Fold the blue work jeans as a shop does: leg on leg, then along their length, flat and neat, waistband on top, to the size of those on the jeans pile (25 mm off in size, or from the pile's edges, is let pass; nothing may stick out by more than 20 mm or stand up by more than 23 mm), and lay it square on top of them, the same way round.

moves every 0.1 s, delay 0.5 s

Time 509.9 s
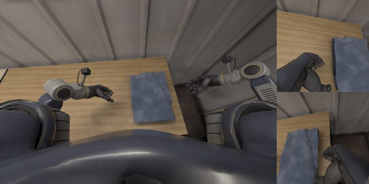C566 R577621307432563463509558581062t515508624i521585626m504585625r488586622l473588609e622575226 L461623295573565477528442423063t515492624i521414625m504414625r487415621l472412609e390599223 E500566

R502509500494508499500t500504500i500496500m500496500r500496500
R503511500494509499500t500504500i500498500m500499500
R503512499493510499500t500502500i500498500m500499500
R502512499493510499500t500503500i500497500m500499500
R501512499493510499500t500499500i501500500m499500500
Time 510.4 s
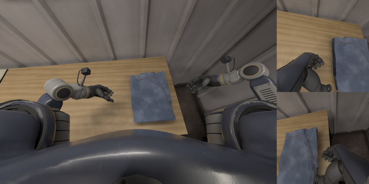C566 R577623307430561464513561578053t515513624i521581626m504580625r488581622l473582609e623574227 L461623296573565477528442423063t515492624i521414625m504414625r487415621l472412609e390599223 E500566

R501512499492510499500t500499500i501500500m500499500
R501513500492510498500t500499500
R501513500493510498500
R501513499493510499500
R500513499493510499500e501499505
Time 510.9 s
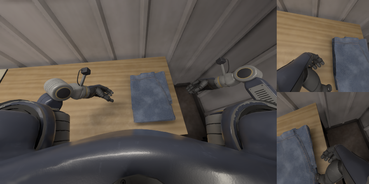C566 R578630307424557470529572563047t515516624i521578626m504578625r488579622l473581609e623574227 L461623296572565477528442423063t515492624i521414625m504414625r487415621l472412609e390599223 E500566

R500513499492510499500e502498506
R500514499492510499500e501501507
R499515499493510499500e500503506
R498514500493510499500
R498514499493510498500
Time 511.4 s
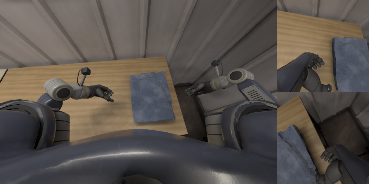C566 R579637308420555476540578547047t515516624i521578626m504577625r488579622l473581609e623575230 L461623295572565477528442423063t515492624i521414625m504414625r487415621l472412609e390599223 E500566

R496515499493510498500
R493516499492510499500
R491515499493509499500
R492514498494508499500
R492511498496507499500
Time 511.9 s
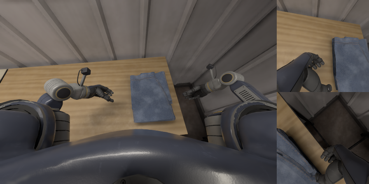C566 R578645308417554484549583526047t515516624i521578626m504577625r488579622l473581609e624576234 L461623296572565477528442423063t515492624i521414625m504414625r487415621l472412609e390599223 E500566

R493508498497504499500
R496504499498502500500
hold
hold
hold
